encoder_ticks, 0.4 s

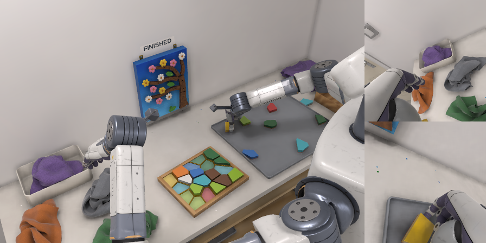R joints 64 52 -90 86 35 -70 100, 601 -386 31, 0 0 -100, 66 -75 0, 30, tips 15 16 124, 15 78 125, 7 44 68, -10 40 61, -21 40 55. L joints 67 53 -40 110 59 -97 40, 565 284 358, 0 0 -100, -100 0 0, 96, tips 15 12 123, 21 -106 124, 4 -106 125, -12 -107 122, -28 -104 102. Torso joints 747. Base. Camera 13 650 1028, 49 -59 -63, -79 -61 -5
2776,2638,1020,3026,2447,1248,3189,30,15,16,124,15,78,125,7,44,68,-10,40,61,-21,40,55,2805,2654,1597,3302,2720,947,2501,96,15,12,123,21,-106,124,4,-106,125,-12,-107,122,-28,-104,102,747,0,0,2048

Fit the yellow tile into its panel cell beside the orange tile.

2825,2610,1010,3106,2454,1200,3158,15,16,28,122,16,66,123,7,44,65,-10,41,57,-21,41,53,2805,2654,1597,3300,2720,948,2499,96,15,12,123,21,-106,124,4,-106,125,-12,-107,122,-28,-104,102,747,0,0,2048
